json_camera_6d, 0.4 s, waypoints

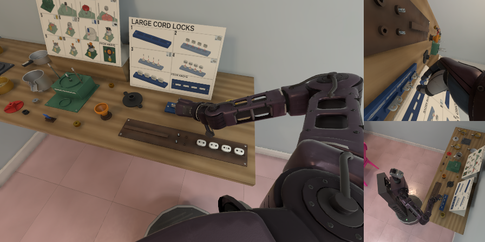R 7 -57 638, -1 -31 95, -100 -1 -1, 6, tips 12 26 105, 13 53 105, 6 37 63, -8 34 55, -18 33 50. Base. Head -22 54. Camera 551, 0 -58 -81
{"arm": {"position": [0.007, -0.057, 0.638], "rotation": [-0.018, 0.952, 0.305, -1.000, -0.014, -0.015], "gripper": 0.006, "thumb": [0.012, 0.026, 0.105], "index": [0.013, 0.053, 0.105], "middle": [0.006, 0.037, 0.063], "ring": [-0.008, 0.034, 0.055], "little": [-0.018, 0.033, 0.050]}, "base": [0.000, 0.000, 0.000], "head": [-0.389, 0.951]}

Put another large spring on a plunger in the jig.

{"arm": {"position": [-0.016, 0.037, 0.586], "rotation": [0.138, 0.944, 0.298, -0.973, 0.185, -0.135], "gripper": 0.006, "thumb": [0.012, 0.026, 0.105], "index": [0.013, 0.052, 0.105], "middle": [0.006, 0.037, 0.063], "ring": [-0.008, 0.034, 0.054], "little": [-0.018, 0.033, 0.050]}, "base": [0.000, 0.000, 0.000], "head": [-0.388, 0.951]}
